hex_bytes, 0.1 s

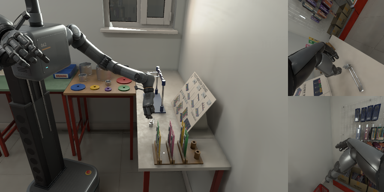R -313 195 598, 75 65 -11, 20 -39 -90, 96, tips 17 -13 122, 29 106 123, 6 107 125, -18 107 121. L 59 680 1040, 29 96 -5, 19 -1 98, 31, tips 16 -23 124, 26 -70 124, 6 -70 125, -13 -41 67. Base. Camera 772, 1 47 88, 100 -3 0

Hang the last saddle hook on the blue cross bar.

80080080080080080000080080080080080080080080080080080080080A7FB8277F7801812AD3800800800800800800800800800800800800800800800
